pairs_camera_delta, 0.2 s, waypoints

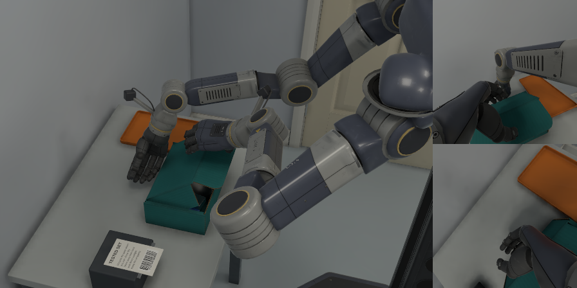R -214 79 1468, -40 90 -19, -13 15 98, 17, tips 15 31 124, 21 62 125, 4 63 125, -13 63 122, -27 65 110. L -10 0 1388, -6 39 92, 95 30 -6, 69, tips 15 -5 124, 21 -90 125, 4 -88 125, -13 -89 121, -28 -93 108. Base. Camera 1121, 1 -75 -66

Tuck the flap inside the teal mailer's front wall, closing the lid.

R: position x=+0 y=+0 z=+0 grip=+1 thumb thumb_x=+0 thumb_y=+0 thumb_z=+0 middle middle_x=+0 middle_y=+0 middle_z=+0 ring ring_x=+0 ring_y=+1 ring_z=+0 little little_x=-1 little_y=-1 little_z=+0 | L: position x=-3 y=+3 z=+2 rotation rx=-0.5 ry=+1.0 rz=-1.2 grip=-8 thumb thumb_x=+0 thumb_y=-3 thumb_z=+0 index index_x=+0 index_y=+5 index_z=+0 middle middle_x=+0 middle_y=+4 middle_z=+0 ring ring_x=+0 ring_y=+4 ring_z=+0 little little_x=+1 little_y=+7 little_z=+1 | base forward=+0 left=+0 turn_left=+0.0
